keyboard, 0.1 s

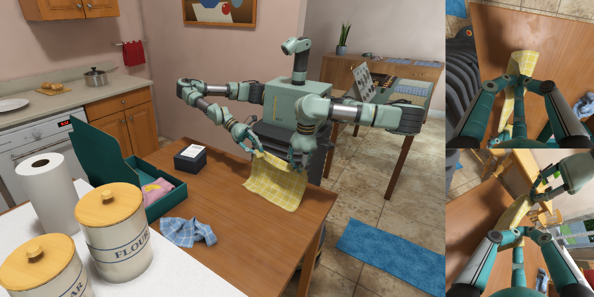R 148 539 933, 69 38 -62, -49 -38 -78, 0, tips 0 2 143, 1 10 149, -10 0 148. L 278 547 805, 0 100 0, 0 0 -100, 2, tips 0 6 147, 7 -7 147, -9 -7 147. Base. Camera 710, -1 50 87, 100 1 0

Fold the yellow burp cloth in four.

R> d3 f2 w6 z52 L> d4 f2 w7 z42
